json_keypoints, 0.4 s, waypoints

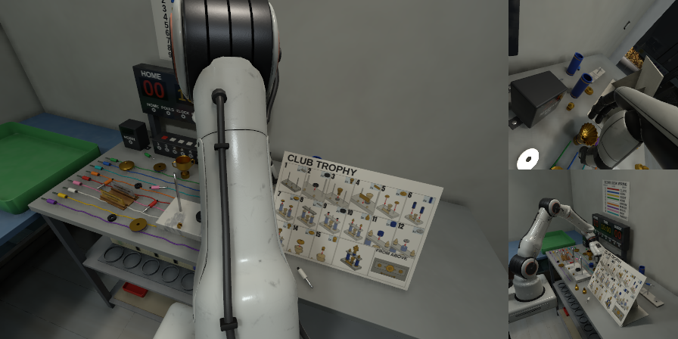R 616 141 87, 0 0 -100, 18 -98 0, 65, tips 21 23 177, 34 109 178, 9 110 178, -14 57 94, -31 56 85. Base. Camera 20 13 634, 77 16 -62, 27 -96 8
{"arm": {"points": [616.8, 141.0, 207.3, 608.9, 182.4, 87.2, 624.0, 98.9, 87.5], "thumb": [21.4, 23.5, 176.7], "index": [33.6, 109.4, 178.0], "middle": [8.9, 109.9, 177.7], "ring": [-14.3, 56.9, 94.0], "little": [-30.5, 55.5, 85.0]}, "base": [0.0, 0.0, 0.000]}

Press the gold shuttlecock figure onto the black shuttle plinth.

{"arm": {"points": [616.5, 141.4, 179.4, 608.9, 182.9, 59.3, 624.1, 99.4, 59.5], "thumb": [21.4, 23.2, 176.7], "index": [33.3, 109.2, 177.8], "middle": [8.9, 109.2, 177.7], "ring": [-14.4, 57.0, 94.2], "little": [-30.3, 55.6, 84.5]}, "base": [0.2, -0.2, 0.000]}
